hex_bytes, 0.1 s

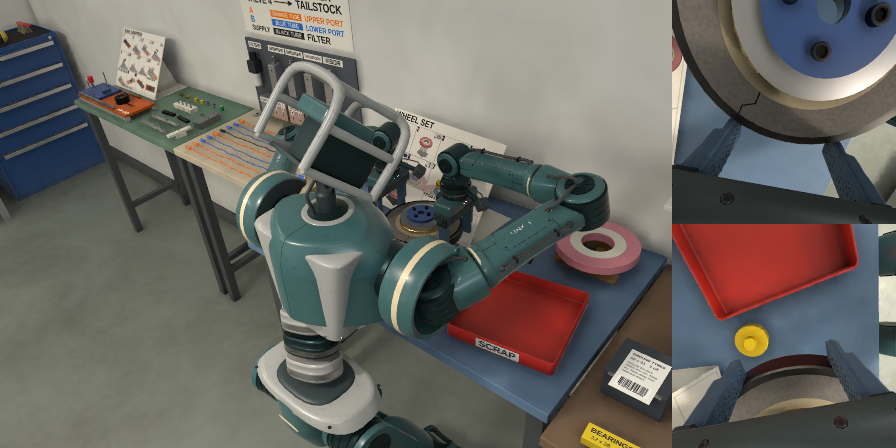R 184 827 1070, 1 100 -1, -69 0 -72, 81. L 39 824 1208, -3 100 -1, -68 -2 -73, 81. Base. Camera 1007, -7 57 82, 99 13 0

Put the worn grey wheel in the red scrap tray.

8F77F77FE7FF8037EC46F8F98058148007F57EB46F800800800
